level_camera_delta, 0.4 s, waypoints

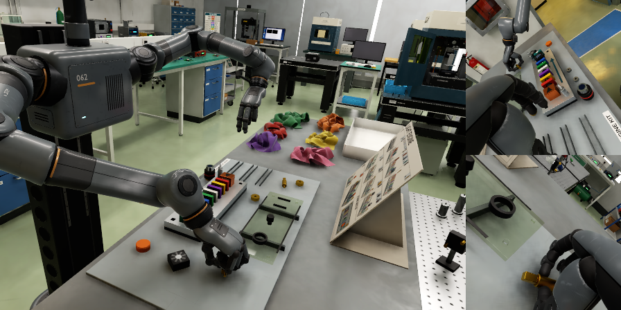R 21 527 564, 1 100 0, 96 -1 -27, 3, tips 16 32 107, 25 58 109, 6 45 64, -14 43 57. L 73 357 1092, 0 100 0, 28 0 96, 73, tips 17 -4 124, 28 -93 125, 6 -95 124, -13 -40 67. Base. Camera 545, 3 40 92, 100 -7 0

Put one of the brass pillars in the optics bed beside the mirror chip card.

R495472515490482499498t502506498i499494497m500500500r500499501 L500500500500500500465t500481500i498518500m500520500r500500500 B500500500
